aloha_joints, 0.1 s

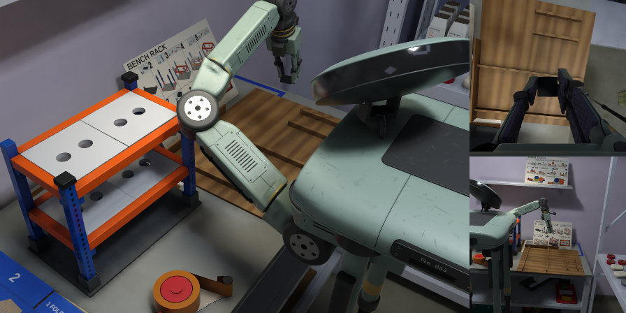R joints -1 112 63 88 67 99 -16, 537 -420 318, -3 -30 -95, -99 -13 8, 31. Torso joints 617. Base. Camera -35 729 1043, 42 -65 -63, -83 -56 2
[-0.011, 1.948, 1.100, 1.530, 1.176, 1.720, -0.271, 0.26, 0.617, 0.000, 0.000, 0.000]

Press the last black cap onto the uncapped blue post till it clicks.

[-0.148, 1.944, 1.042, 1.539, 1.149, 1.748, -0.275, 0.18, 0.617, 0.000, 0.000, 0.000]
